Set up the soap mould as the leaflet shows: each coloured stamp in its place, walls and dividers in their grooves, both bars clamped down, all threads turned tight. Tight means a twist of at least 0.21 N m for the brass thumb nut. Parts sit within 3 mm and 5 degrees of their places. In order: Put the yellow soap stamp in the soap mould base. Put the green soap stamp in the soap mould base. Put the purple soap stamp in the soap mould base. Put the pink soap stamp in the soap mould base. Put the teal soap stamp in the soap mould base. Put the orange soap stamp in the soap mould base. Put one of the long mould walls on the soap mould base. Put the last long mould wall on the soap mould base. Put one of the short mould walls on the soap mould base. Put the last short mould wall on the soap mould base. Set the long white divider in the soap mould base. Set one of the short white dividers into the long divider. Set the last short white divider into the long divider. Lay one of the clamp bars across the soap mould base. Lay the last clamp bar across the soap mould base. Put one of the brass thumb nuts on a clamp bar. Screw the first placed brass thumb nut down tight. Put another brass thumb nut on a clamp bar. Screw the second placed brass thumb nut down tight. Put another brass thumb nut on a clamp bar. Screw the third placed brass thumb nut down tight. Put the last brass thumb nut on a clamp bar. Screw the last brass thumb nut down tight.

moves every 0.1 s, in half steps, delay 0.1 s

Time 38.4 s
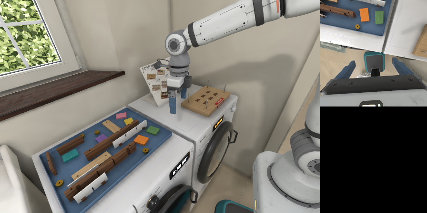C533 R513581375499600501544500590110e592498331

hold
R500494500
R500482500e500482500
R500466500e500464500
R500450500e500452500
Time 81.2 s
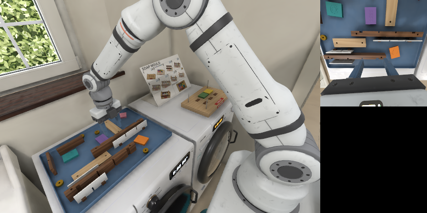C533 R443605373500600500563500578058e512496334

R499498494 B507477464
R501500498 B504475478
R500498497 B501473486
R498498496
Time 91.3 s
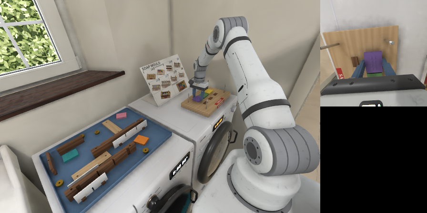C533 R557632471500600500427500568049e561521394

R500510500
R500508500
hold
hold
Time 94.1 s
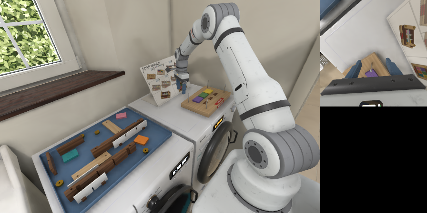C533 R524612464497600499472500596072e546511385

R385514480500554503500
R385514477500554503500
R387512478500554503500
R387512478500554503500
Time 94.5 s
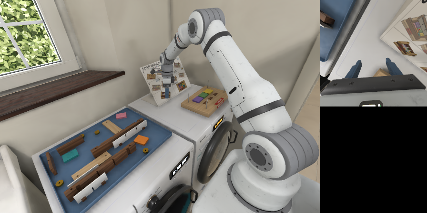C533 R501615460495600501510500600072e535514383

R387516478500554503500
R385514480502554504500
R385514480502554504500
R387514481503554503500
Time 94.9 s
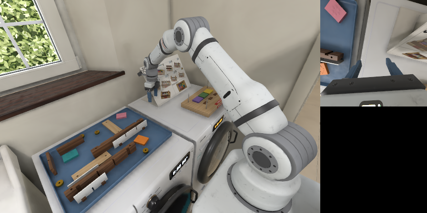C533 R478618456494600503546500589072e523519381

R388516479503554503500
R387514478503554503500
R387512478503554503500
R388514479503554503500
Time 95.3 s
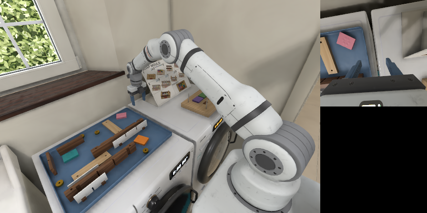C533 R454621452494600507576499565072e510528379

R394516481503552503500
R403518483503548503500
R422526486502538501500
R442538489502528501500
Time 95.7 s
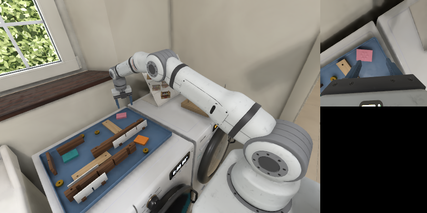C533 R433624448496599511594500534072e498543377

R468544495502516501500
R488542498
R500526500
hold
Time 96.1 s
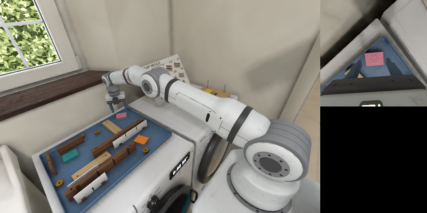C533 R425632446498599512598500521072e493557377

hold
hold
hold
R503510500498498499500
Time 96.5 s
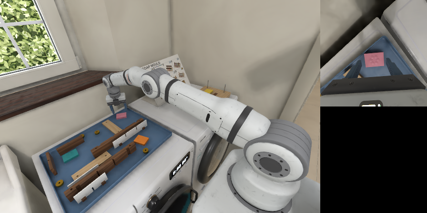C533 R425634446497599512598500521072e493557377

R506522499496498499500
R504530501
R502528501
R501524498
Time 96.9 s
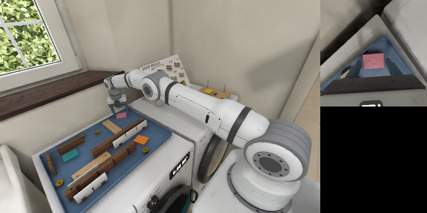C533 R426638447498599510597500522072e493560377

R501520498
R500510500
hold
hold
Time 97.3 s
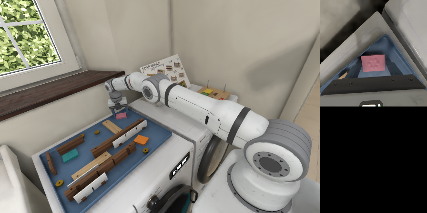C533 R426641446498599510597500522072e493563378

R500500500500500500460
R500500500500500500460
R500500500500500500460
R501500498500500500460
R501500498500500500490
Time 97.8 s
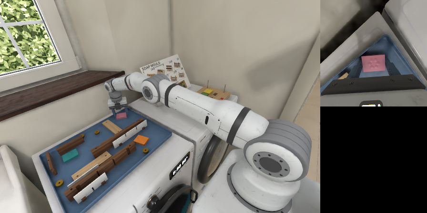C533 R426641447498599510597500522065e493563378

R501500498500500500490
R500500500500500500490
hold
hold
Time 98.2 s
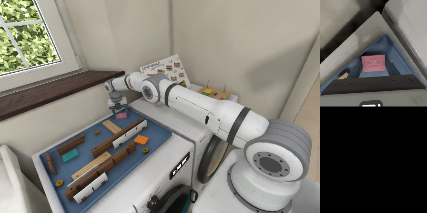C533 R426641446498599510597500522065e493563378

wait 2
R500480500
R503458500
R514440501500498500500
R529438503500496500500
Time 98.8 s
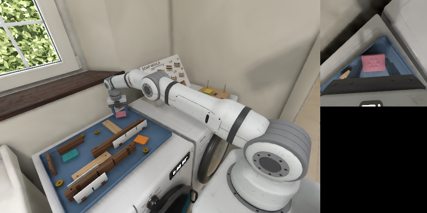C533 R426636446498599510597500522065e493560377

R556444507500494500500
R583454508500492500500
R605464510500488500500
R615474510500486500500
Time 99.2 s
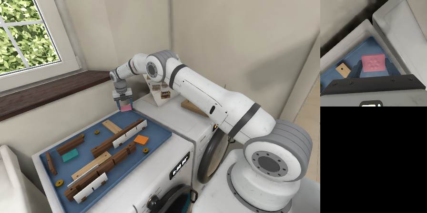C533 R439626448497599510596500527065e499542377

R618480510498486499500
R619480511498486499500
R618480513498486499500
R618482513500486500500
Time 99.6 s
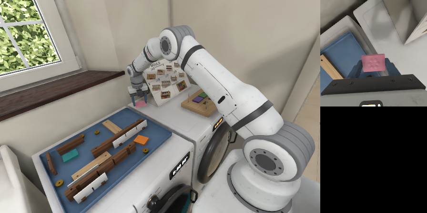C533 R462622450496599510593500537065e512524378

R616482512500486500500
R616480512500486500500
R616480512498486499500
R618480513500486500500
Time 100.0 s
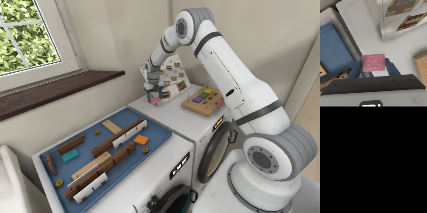C533 R486619453494599509589501546065e526513378

R618482513501486498500
R618480513501486498500
R616482512498486499500
R616482512498486499500
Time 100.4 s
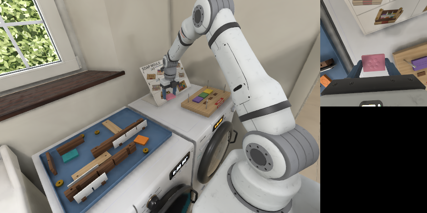C533 R510615455494599509584500555065e538506377

R616482512500486500500
R616480512500486500500
R616480512500486500500
R618482513500486500500
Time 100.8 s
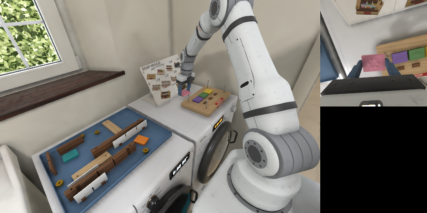C533 R534611457493599508578500563065e551502377

R618482513500486500500
R615486513500488500500
R602502510500488497500
R585520509500490497500
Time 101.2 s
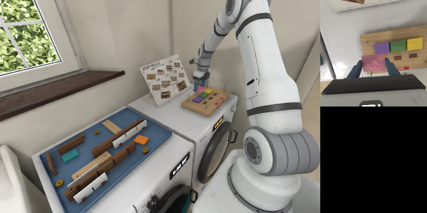C533 R557608460492599508571501570065e562501377

R556544507
R532558505500496500500
R513570500
R504568498
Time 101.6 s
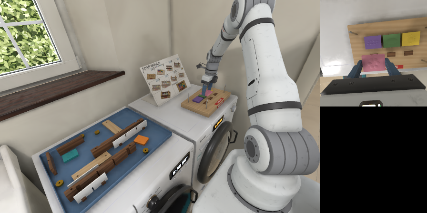C533 R568617461492599507568500573065e568505381

R500562497
R498548499
R499528502
R500510500
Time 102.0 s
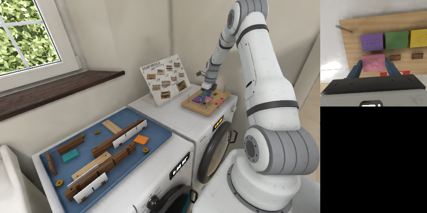C533 R568629461492599507568500573065e569510386

hold
hold
hold
R500506500
R499512502
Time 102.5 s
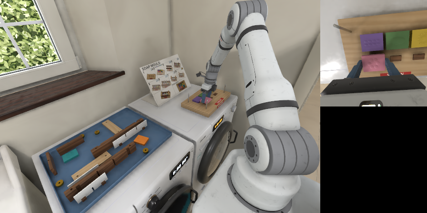C533 R568630461492599507568500573065e569511386

R499516502
R499514502
R498514499
R500512497
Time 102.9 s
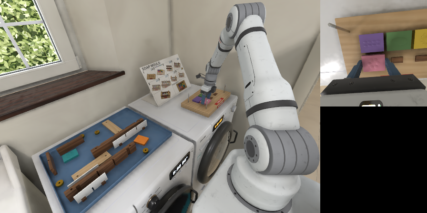C533 R568633461492599507568500573065e569512388

R500508500
hold
hold
R500502500500500500510
R500502500500500500509
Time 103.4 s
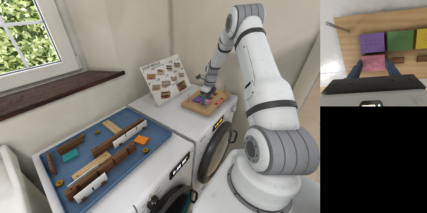C533 R568634461493599507568500573065e568513388

hold
hold
hold
hold
hold
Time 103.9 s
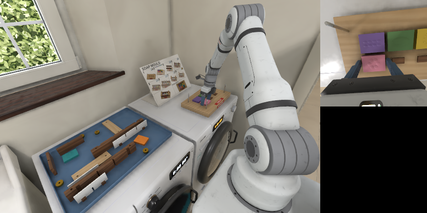C533 R568634461493599507568500573074e568513388

hold
R500480500
R500458500
R500432500
R498418499500500500504
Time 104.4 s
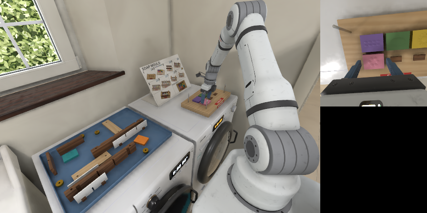C533 R568629461493599507568500573074e568511387

R489410494
R471416485
R441440471
R416468458500502500500
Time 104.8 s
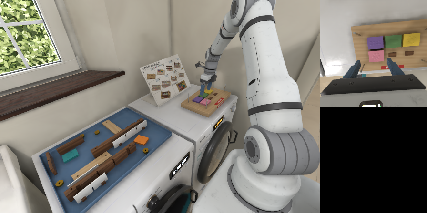C533 R564612459493599507568500573078e567503379

R401490451
R398500448
R396504447499502502500
R396506447
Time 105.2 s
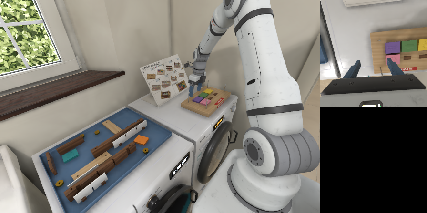C533 R544610449493599508569499573078e558497372

R395506446500502500500
R396506447
R396506447498502499500
R396506447
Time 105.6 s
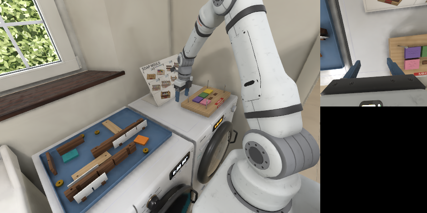C533 R523611439493599508570499572078e549494366

R396506447499502502500
R396504447
R398504448
R395506449500502500500
